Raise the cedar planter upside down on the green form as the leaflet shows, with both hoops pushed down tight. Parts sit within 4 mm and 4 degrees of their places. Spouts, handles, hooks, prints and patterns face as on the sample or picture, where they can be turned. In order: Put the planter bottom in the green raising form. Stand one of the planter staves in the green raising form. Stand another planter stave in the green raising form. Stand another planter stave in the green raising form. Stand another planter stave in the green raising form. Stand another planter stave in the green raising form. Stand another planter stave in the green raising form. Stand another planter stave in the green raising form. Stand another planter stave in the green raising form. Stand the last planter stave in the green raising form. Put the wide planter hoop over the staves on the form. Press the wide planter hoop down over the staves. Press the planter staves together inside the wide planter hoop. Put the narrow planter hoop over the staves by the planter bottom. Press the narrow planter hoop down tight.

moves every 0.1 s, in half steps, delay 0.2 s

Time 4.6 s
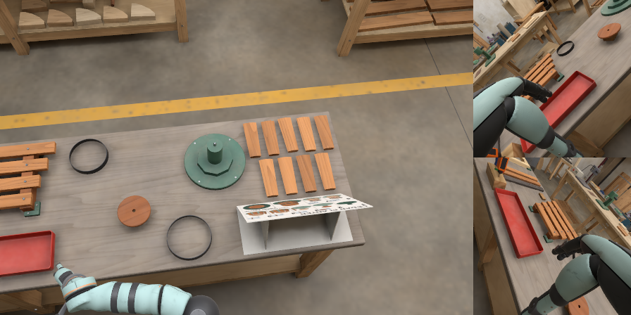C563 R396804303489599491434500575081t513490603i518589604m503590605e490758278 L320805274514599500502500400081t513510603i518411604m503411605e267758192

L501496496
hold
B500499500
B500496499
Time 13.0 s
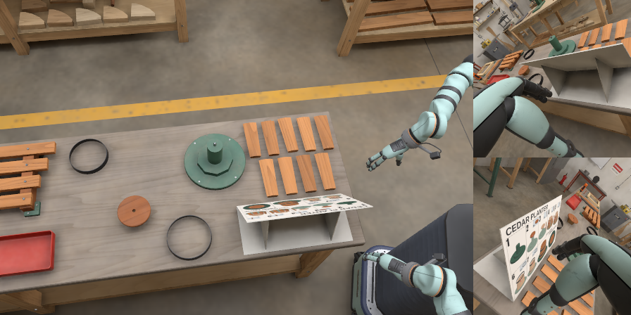C563 R633804400503599486402500478081t513490603i518589604m503590605e697758471 L623804318506599512589500454081t513510603i518411604m503411605e672758234

B502468549
B501472543
B500476537
B500479531
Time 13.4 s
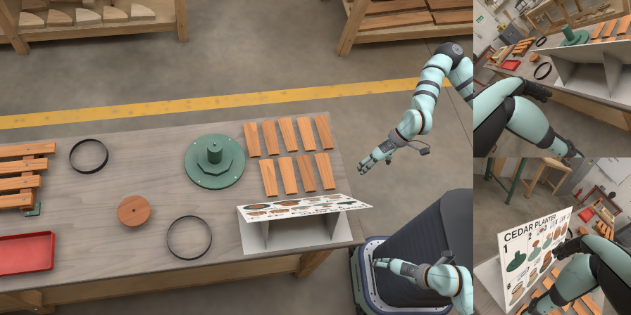C563 R626804398505599487407500463081t513490603i518589604m503590605e679758478 L629804316505599513595500469081t513510603i518411604m503411605e691758239

B501483524
B501488517
B500493511
hold
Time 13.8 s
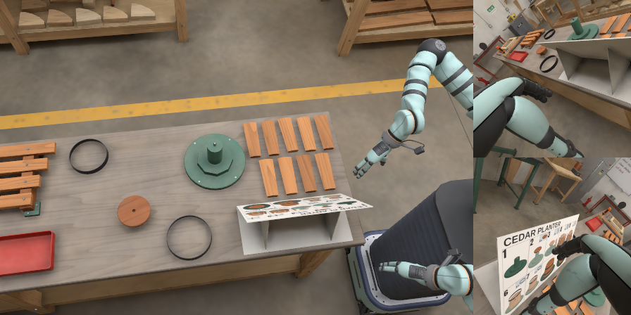C563 R623804396506599487411500455081t513490603i518589604m503590605e669758481 L633804315503599513597500478081t513510603i518411604m503411605e699758244

B500496501
B500491500
B500483500
B500476500
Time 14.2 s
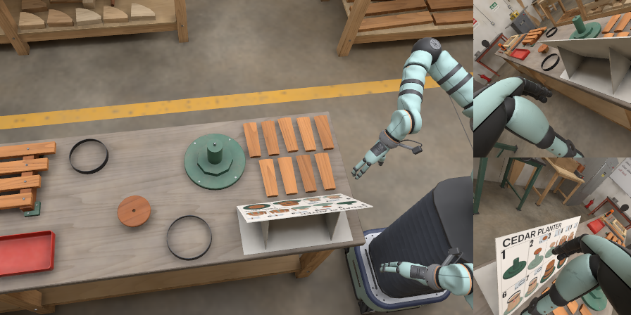C563 R622804396506599488412500453081t513490603i518589604m503590605e668758483 L633805314503599514598500479081t513510603i518411604m503411605e700758246

B500468500
B500462499
B500456499
B500451500
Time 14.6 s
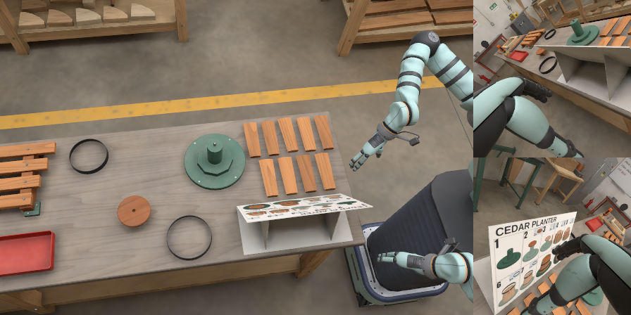C563 R620804408506599488411500453081t513490603i518589604m503590605e667758497 L631805327503599514598500479081t513510603i518411604m503411605e698758260

B500446500
B500441500
B500437500
B500434499
